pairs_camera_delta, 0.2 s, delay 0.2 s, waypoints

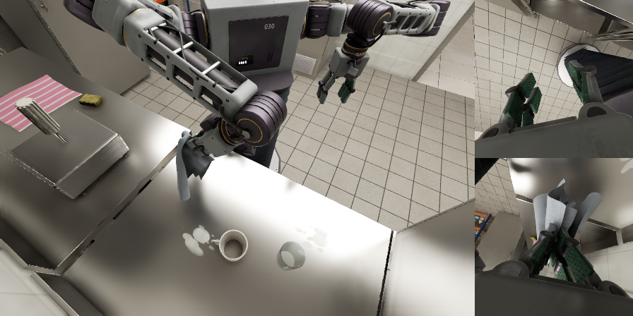R -99 -32 544, -60 15 78, -49 71 -51, 4. L 317 -210 704, -2 57 82, -100 4 -5, 62. Camera 705, 2 -57 -82

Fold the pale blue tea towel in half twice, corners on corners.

R: position x=-2 y=+3 z=+5 rotation rx=-4.7 ry=+7.1 rz=-4.7 grip=-4 | L: position x=-1 y=+0 z=+0
